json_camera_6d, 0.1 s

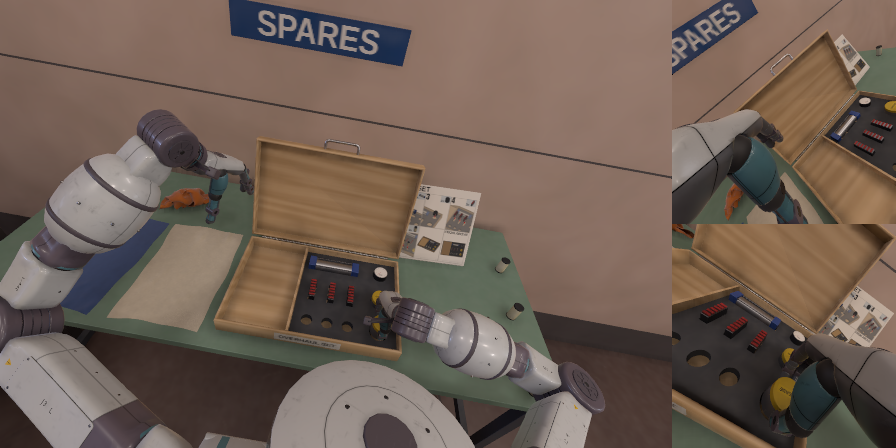R 137 301 966, -14 73 67, 10 -66 74, 51, tips 21 19 153, 30 90 155, 6 90 155. L -273 -57 824, -13 73 68, -44 57 -70, 119, tips 21 14 152, 30 -130 154, 6 -130 154. Base. Camera 928, 13 -73 -67
{"right": {"position": [0.137, 0.301, 0.966], "rotation": [-0.985, -0.172, -0.017, 0.103, -0.662, 0.742], "gripper": 0.051, "thumb": [0.021, 0.019, 0.153], "index": [0.030, 0.090, 0.155], "middle": [0.006, 0.090, 0.155]}, "left": {"position": [-0.273, -0.057, 0.824], "rotation": [0.890, 0.385, -0.244, -0.437, 0.570, -0.695], "gripper": 0.119, "thumb": [0.021, 0.014, 0.152], "index": [0.030, -0.130, 0.154], "middle": [0.006, -0.130, 0.154]}, "base": [0.000, 0.000, 0.000]}

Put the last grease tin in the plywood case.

{"right": {"position": [0.137, 0.303, 0.969], "rotation": [-0.985, -0.172, -0.017, 0.103, -0.662, 0.742], "gripper": 0.036, "thumb": [0.021, 0.032, 0.152], "index": [0.030, 0.084, 0.154], "middle": [0.006, 0.085, 0.153]}, "left": {"position": [-0.274, -0.057, 0.824], "rotation": [0.890, 0.385, -0.244, -0.437, 0.570, -0.695], "gripper": 0.119, "thumb": [0.022, 0.014, 0.152], "index": [0.030, -0.130, 0.154], "middle": [0.006, -0.130, 0.154]}, "base": [0.000, 0.000, 0.000]}
